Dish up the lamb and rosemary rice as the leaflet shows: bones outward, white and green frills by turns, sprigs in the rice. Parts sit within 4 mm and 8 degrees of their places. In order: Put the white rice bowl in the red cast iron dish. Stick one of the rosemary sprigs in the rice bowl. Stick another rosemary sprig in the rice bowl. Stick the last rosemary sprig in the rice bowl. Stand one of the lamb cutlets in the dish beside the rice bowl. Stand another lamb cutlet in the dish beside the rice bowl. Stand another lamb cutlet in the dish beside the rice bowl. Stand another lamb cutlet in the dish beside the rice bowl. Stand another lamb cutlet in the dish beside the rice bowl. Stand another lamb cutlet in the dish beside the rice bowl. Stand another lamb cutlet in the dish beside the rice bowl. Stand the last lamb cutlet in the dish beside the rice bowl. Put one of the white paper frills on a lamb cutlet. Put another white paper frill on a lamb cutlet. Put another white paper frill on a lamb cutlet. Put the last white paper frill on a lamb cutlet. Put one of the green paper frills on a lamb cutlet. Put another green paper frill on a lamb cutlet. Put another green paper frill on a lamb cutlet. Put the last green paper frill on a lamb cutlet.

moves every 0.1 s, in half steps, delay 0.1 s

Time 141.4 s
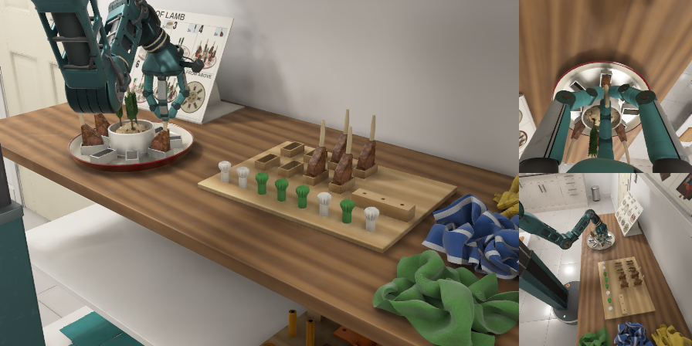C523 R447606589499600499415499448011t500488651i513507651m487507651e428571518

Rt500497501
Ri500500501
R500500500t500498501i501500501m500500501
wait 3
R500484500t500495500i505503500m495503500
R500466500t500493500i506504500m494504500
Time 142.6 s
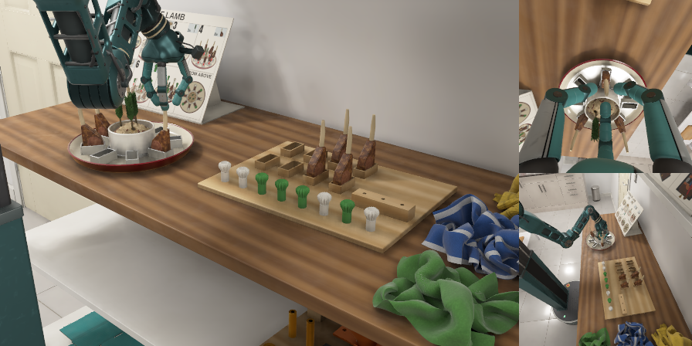C523 R448597589499600499414499449031t500476653i521512653m480512653e428569521

R582450475491534499500
R605458468491544499500
R619470463491550499500
R622478459493552498500
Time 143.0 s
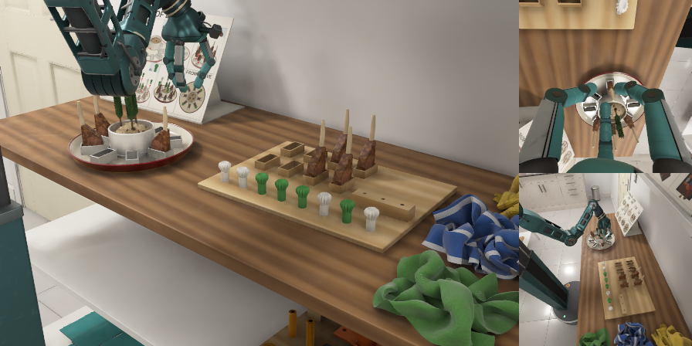C523 R463586584499600495405498469032t500476653i521512653m479512653e435565527

R621484458495552498500
R623488457496552495500
R622492455496552495500
R622494455499550496500
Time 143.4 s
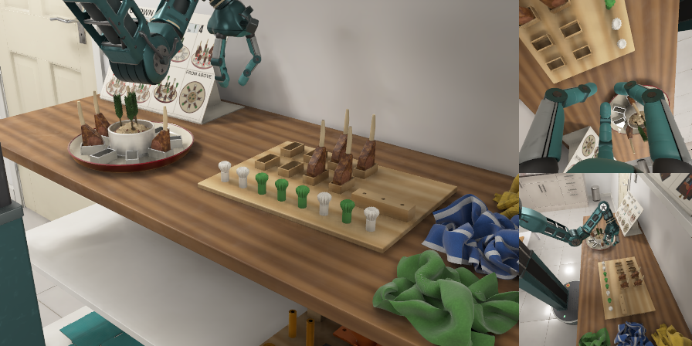C523 R488583575498600492400498505032t500476653i521512653m479512653e448560530

R621498453503550497500
R622502451507550495500
R616512451506548493500
R607522454506542493500
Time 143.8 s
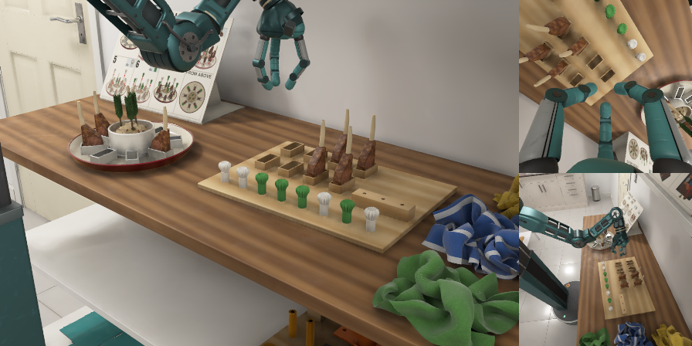C523 R513582566497600495408499540032t500476653i521512653m479512653e462554529

R583538464507532495500
R559548475505522496500
R532550488503512497500
R513544495501506497500
